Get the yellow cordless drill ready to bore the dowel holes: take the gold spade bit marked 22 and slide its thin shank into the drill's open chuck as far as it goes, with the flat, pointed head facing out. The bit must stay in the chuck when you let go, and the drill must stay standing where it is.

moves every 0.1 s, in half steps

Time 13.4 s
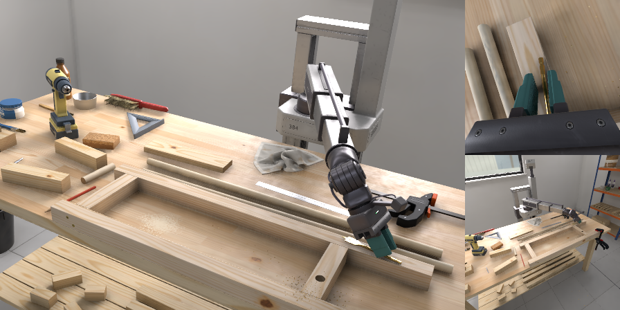C526 R598668479550576459437500422018e576631523

hold
R501504496500500500500e500502500
hold
hold
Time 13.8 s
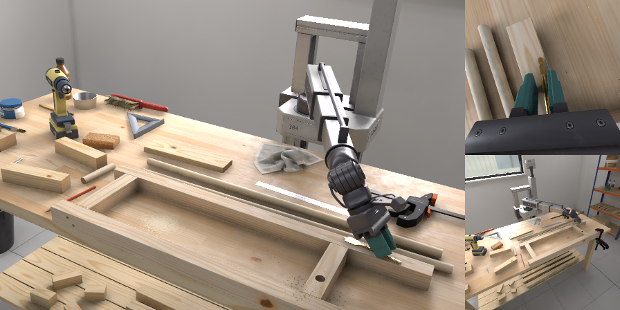C526 R598668479551576459437500422018e575632523

R500506497502500501482
hold
hold
hold
hold
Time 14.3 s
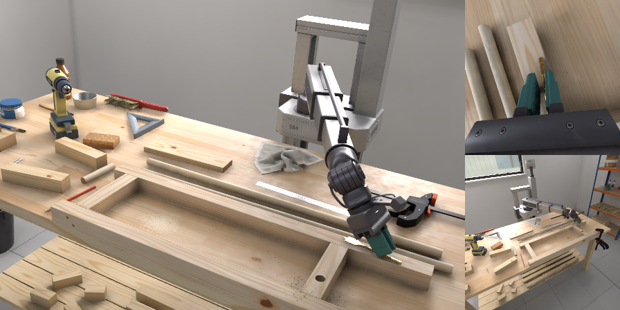C526 R598668479551576459437500422007e575631524

hold
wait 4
R499504494
R499498494
R499488494e500484497
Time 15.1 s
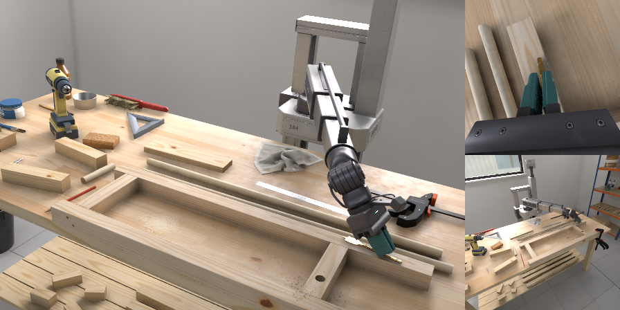C526 R598668478551576459437500422006e575631524

R499472494e501470496
R502456501e501458498
R502446501e499452502
R500440500e496450505
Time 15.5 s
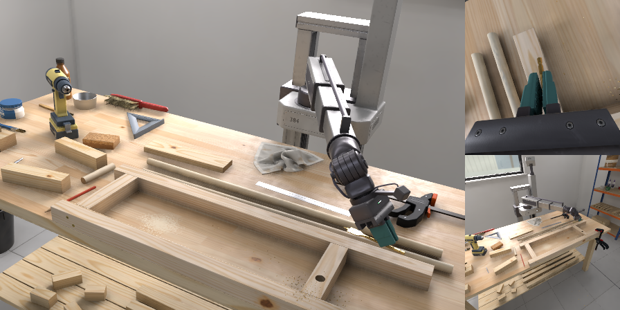C526 R598660478551576459437500422006e575624523

R500436500e495450504
R500438500e496450502
R500442500e497452500
R500444500e499452502
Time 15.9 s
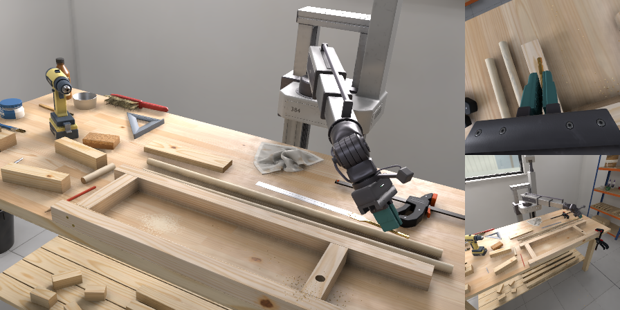C526 R598649478552575458437500422006e575614524

R500440500e499452502
R500442500e499452502
R500444500e499452502
R500442500e499452502
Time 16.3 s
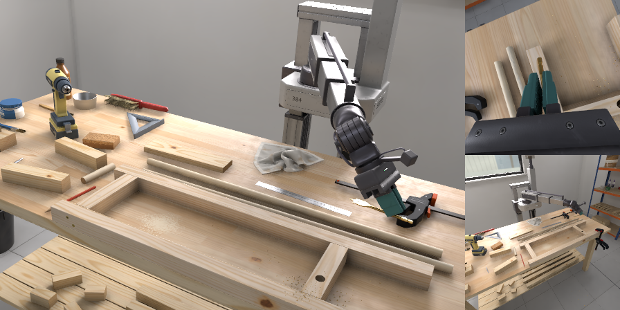C526 R598639478552575458437500422006e575604524

R500444500e499452502
R500444500e499452502
R500442500e499452502
R500442500e499452502
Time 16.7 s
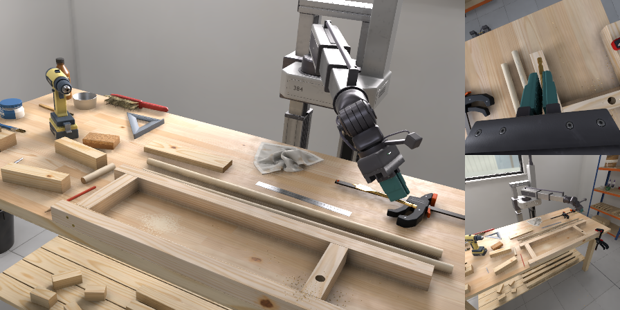C526 R598629478552575458437500422006e575594524

R500442500e499452502
R500446500e500452500
R500454500e502452497
R500466500e502464497
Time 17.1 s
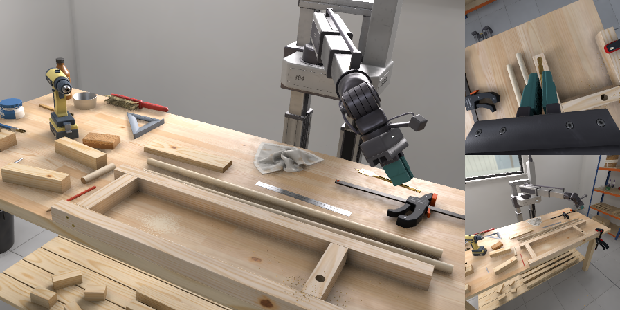C526 R598620478551576459437500422006e575584523

R500482500
hold
hold
R486504499496496505500
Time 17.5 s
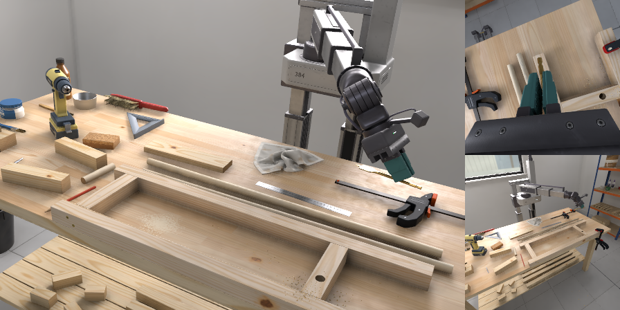C526 R598618478550576459437500422006e575581523

R467506497493490512500
R439512494487480523500
R418516492486474532500
R395518495484470538500
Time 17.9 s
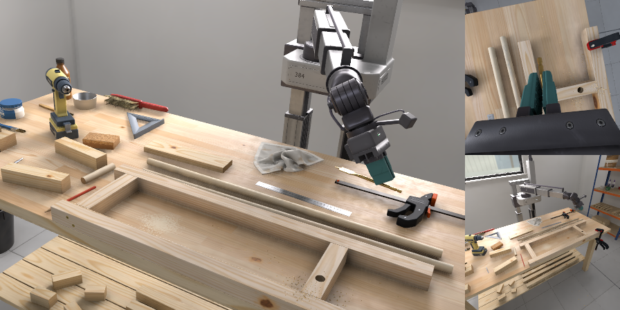C526 R588620477545580459448486416006e569582522

R378516498486468542500
R372516500487466543500
R371516504488464541500
R370516509491464541500
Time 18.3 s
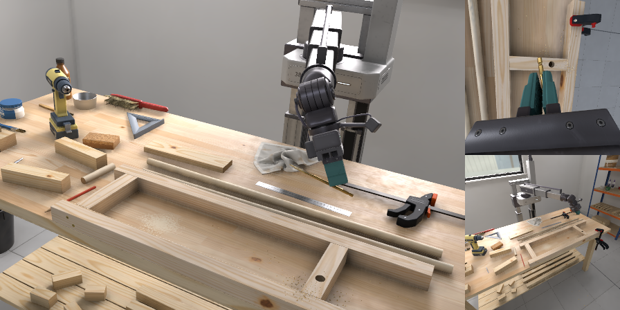C526 R560624478529587460479465409006e554581522

R369516513494464541500
R368514518497464540500
R369512520500464540500
R368510525502464540500
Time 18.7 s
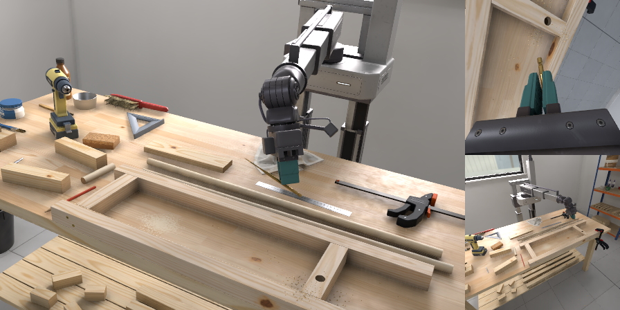C526 R534626481514592464512462408006e537581523

R370510529504462538500
R370508534508460536500
R371508537509462534500
R371506540512462534500
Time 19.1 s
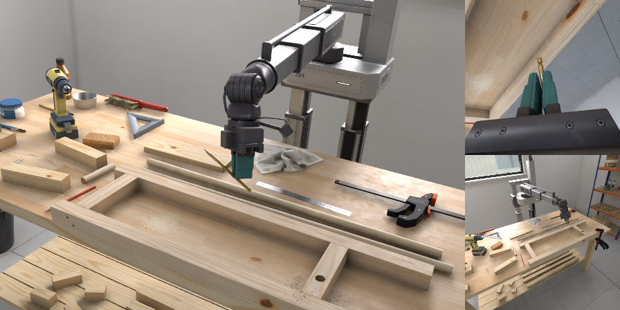C526 R509628488500595470545473415006e521581525

R372506546513462533500
R374504550517460531500
R375502555518460529500
R375502558521460529500
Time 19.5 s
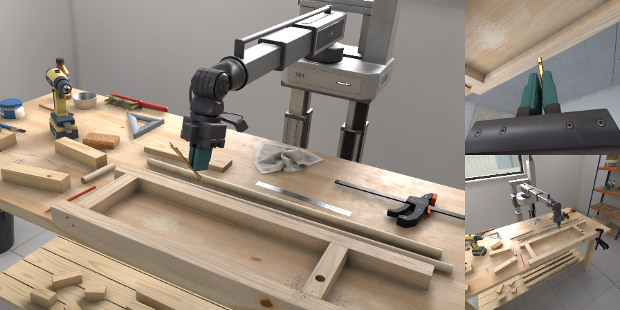C526 R484629499488597479570494429006e504581530

R375500561522462527500
R379498563523462525500
R382498569526462522500
R384496573528462519500
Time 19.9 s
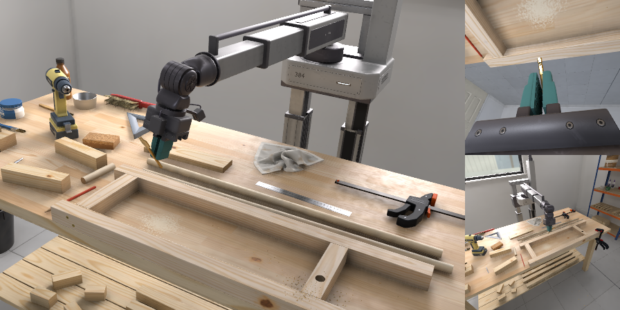C526 R460629512476597490585516451006e488581536

R385496578529462517500
R385494581531462516500
R390494585532462514500
R394492585534462511500
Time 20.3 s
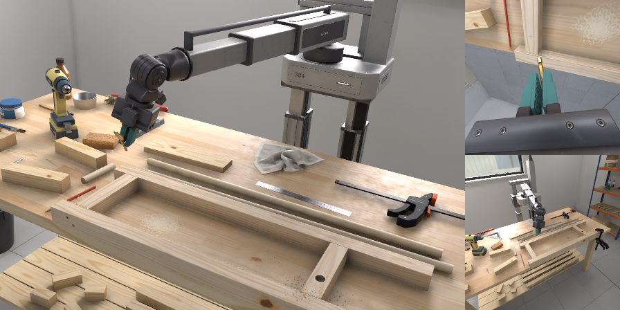C526 R441628526469595502592531476006e472581544

R396490589536462510500
R398490593537464508500
R402488596536466505500
R405486598539466502500
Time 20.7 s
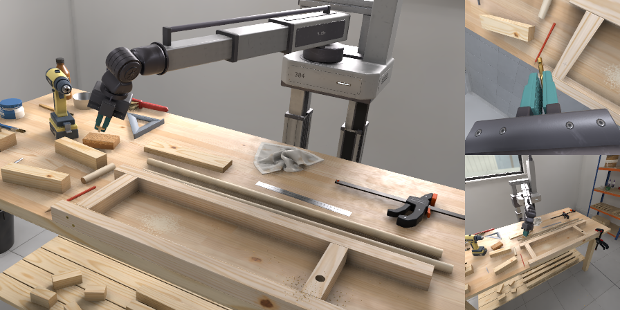C526 R418626546462591517592537511006e457581554

R408486601540466500500
R410486605540468498500
R414484606541470496500
R416482610542470492500
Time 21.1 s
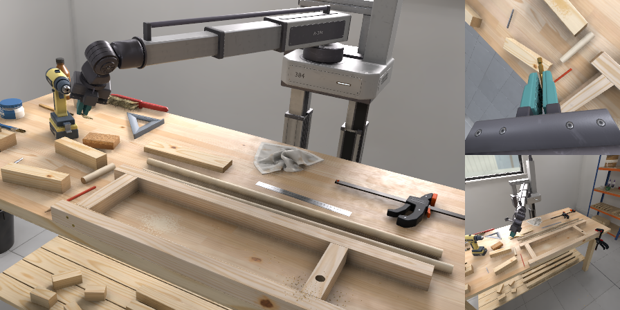C526 R403623564459586531588529537006e442581565

R422482609543470490500
R425482611540474488500
R431482611537478488500
R438484611529486489500
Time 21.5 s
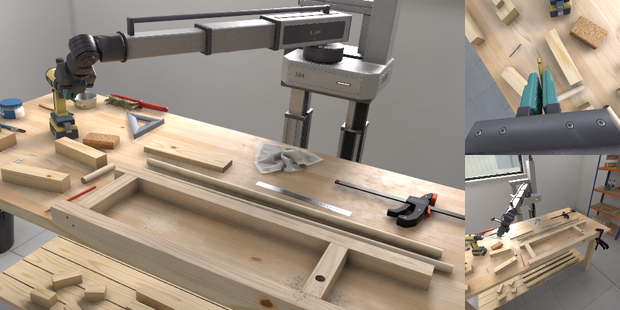C526 R386620589459578547580506560006e429581578

R447488608520494493500
R454494606511504496500
R459498602504512498500
R466500590500514500500
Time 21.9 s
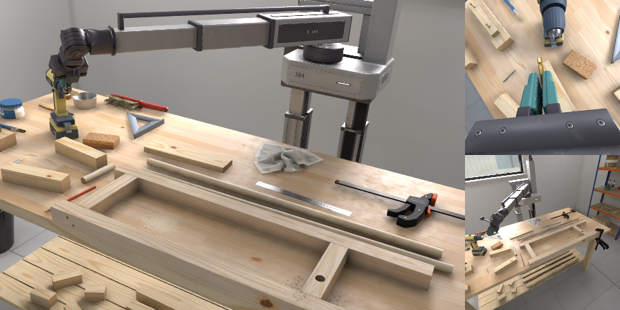C526 R377619610463576553582500557006e419581594

R474500576500512500500
R482498557500508500500
R488498539
R495500519
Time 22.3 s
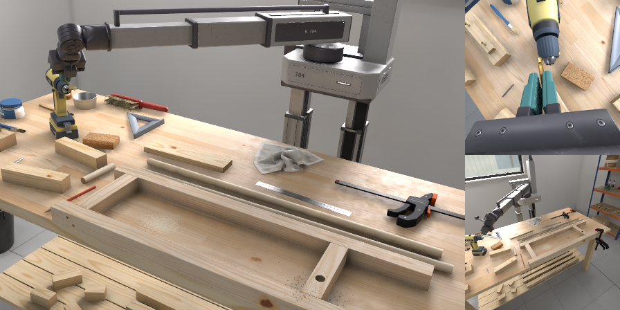C526 R374618620465576555585500553006e414581603

hold
R500500500
hold
hold
hold
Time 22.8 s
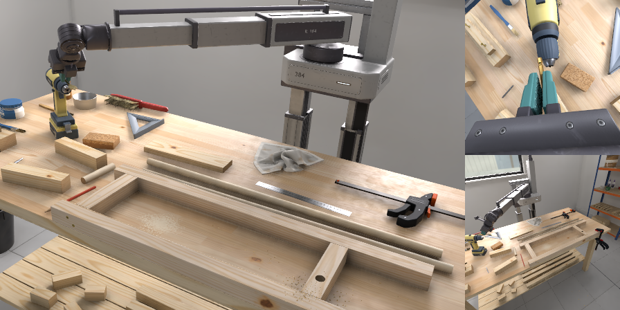C526 R374618621465576555585500553006e414581604

R516500495502502501500
R530498490502504501500
R527498491
hold
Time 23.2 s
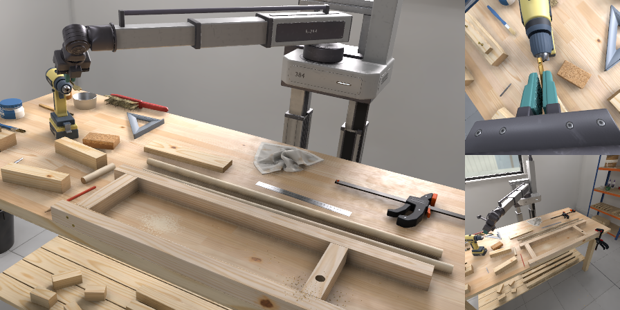C526 R378618619466575556585500552006e418581603

hold
hold
hold
R502506501e500506500
R500518500e500520500
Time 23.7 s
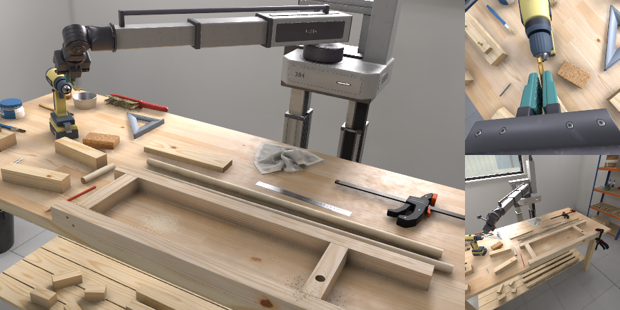C526 R378618619466576556585500552006e418582603

R500536500e500534500
R500548500e499546502
R500552500e500550500
R500544500e500544500
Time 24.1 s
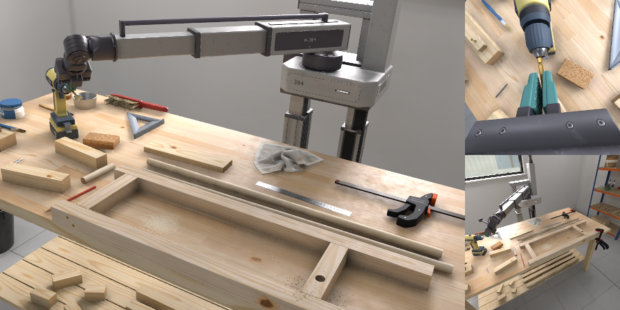C526 R378627620466576556585500552006e418590603

R500526500e500528500
hold
hold
hold
